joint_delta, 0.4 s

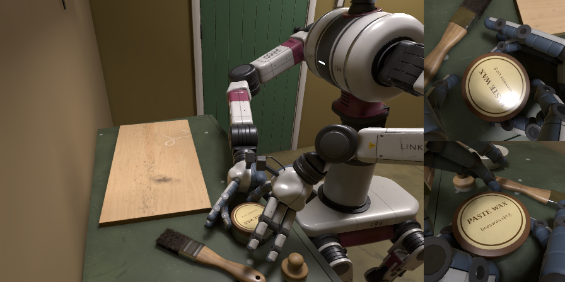R joints 82 -11 84 65 74 15 -97, 539 362 21, 17 89 -42, 99 -15 8, 83, tips 0 -55 145, 23 89 140, 0 46 146, -23 91 138. L joints 127 88 50 128 -122 -45 128, 535 370 39, 60 -15 -79, -25 -97 -1, 103, tips 0 61 145, 23 -103 129, 0 -60 146, -23 -103 129. Torso joints 156. Camera 701 825 483, -15 -87 -47, -98 18 -2

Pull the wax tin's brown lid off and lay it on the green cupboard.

R500500499498505498495485t500538495i500494503m500448483r500493504 L502506501506500496498475t500487501i500503503m500524500r500503503
